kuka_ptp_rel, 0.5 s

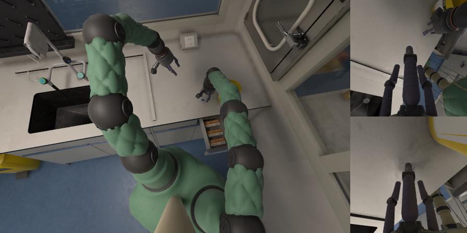R joints -25 93 11 32 -22 56 23, 606 177 860, 0 0 -100, 27 -96 0, 51. L joints 32 16 29 85 13 37 -29, 530 387 1077, 28 -32 -91, 20 -90 38, 51. Torso joints 392. Camera 24 37 1838, 32 22 -92, 56 -83 0

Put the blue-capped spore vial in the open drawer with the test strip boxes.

R: PTP_REL {A1 0.63, A2 5.31, A3 -2.78, A4 -3.86, A5 0.21, A6 1.26, A7 -0.78}
